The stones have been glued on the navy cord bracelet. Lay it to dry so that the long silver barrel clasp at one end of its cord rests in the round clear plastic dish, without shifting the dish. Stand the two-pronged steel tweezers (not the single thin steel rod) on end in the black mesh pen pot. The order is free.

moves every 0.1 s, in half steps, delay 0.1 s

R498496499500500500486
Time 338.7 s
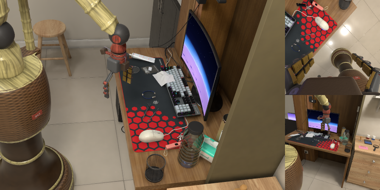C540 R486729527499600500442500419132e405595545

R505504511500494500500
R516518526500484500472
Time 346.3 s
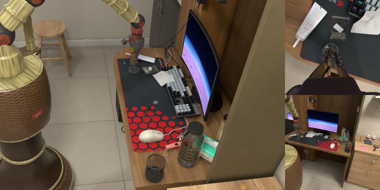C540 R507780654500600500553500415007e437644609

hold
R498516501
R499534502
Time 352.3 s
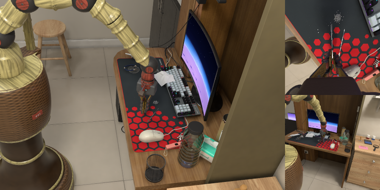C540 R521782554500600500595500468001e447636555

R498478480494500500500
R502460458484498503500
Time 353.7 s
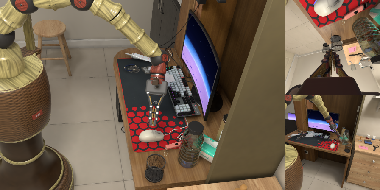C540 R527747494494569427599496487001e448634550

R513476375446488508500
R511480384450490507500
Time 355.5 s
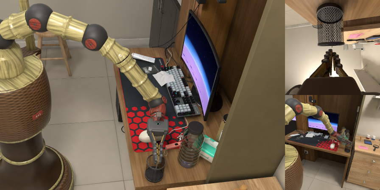C540 R531765460499526403600500499001e458670539

R496514501
R496504499
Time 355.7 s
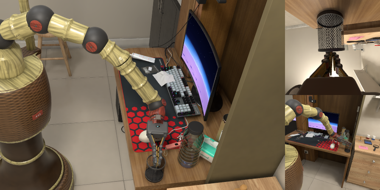C540 R531768460499526403600500499001e459674539

hold
hold
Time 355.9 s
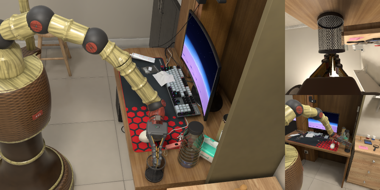C540 R531768460499526403600500499001e459674539

R498496501500500500512
Re496518499
hold
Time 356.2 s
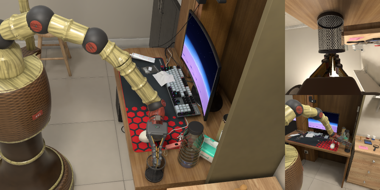C540 R531768460499526403600500499001e459674539

hold
hold
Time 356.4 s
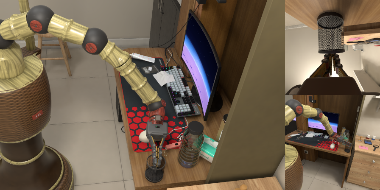C540 R531768460499526403600500499002e459675539

R496496499
hold
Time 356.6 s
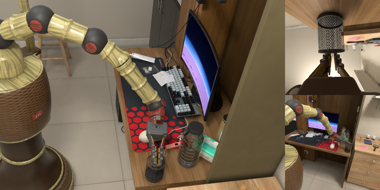C540 R531768460499526403600500499013e459675539

hold
R498486507
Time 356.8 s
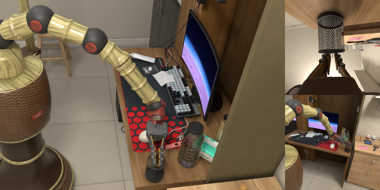C540 R531768460499526403600500499013e459675539

R497470520
R498450536502500499508
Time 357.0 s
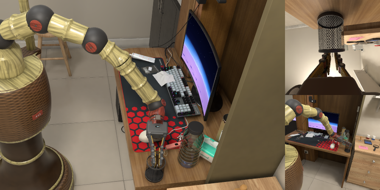C540 R531767461499526403600500499013e459674539

R495438547
R496426556500500500524
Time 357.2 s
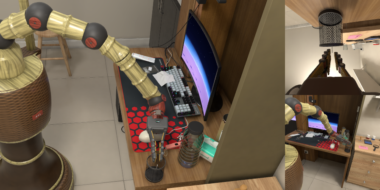C540 R532762465500526403600500500013e458670541

R496424557
R499430552500502500527
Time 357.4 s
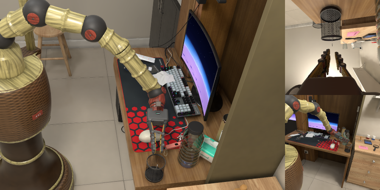C540 R531755471500526403600500500021e457663544

R497448540
R497468524
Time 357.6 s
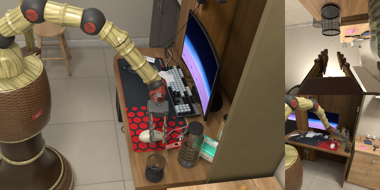C540 R531748476500526403600500500038e456658548

R497484509
hold
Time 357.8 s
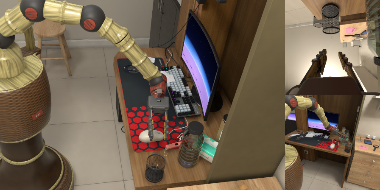C540 R531746478499526403600500499045e455655549

hold
hold
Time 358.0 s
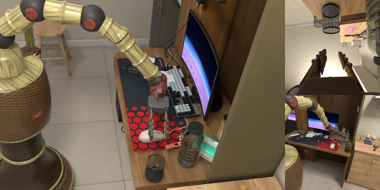C540 R531746478499526403600500499045e455655550

hold
hold
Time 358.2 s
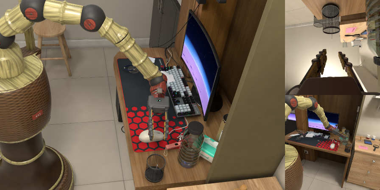C540 R531746478499526403600500499045e455655550

hold
hold
